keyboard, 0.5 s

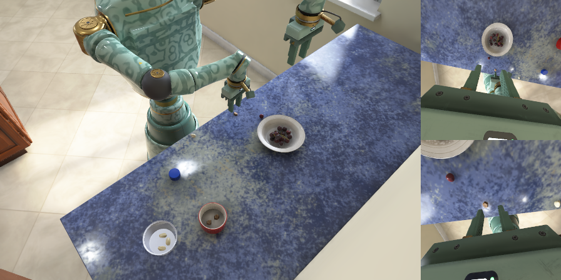R 78 843 772, 0 100 -1, -70 -1 -71, 32. L 250 559 708, 0 100 0, -77 0 -64, 42. Camera 1821, -2 81 58, 100 2 0

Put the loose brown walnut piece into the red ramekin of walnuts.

R> d9 f9 w12
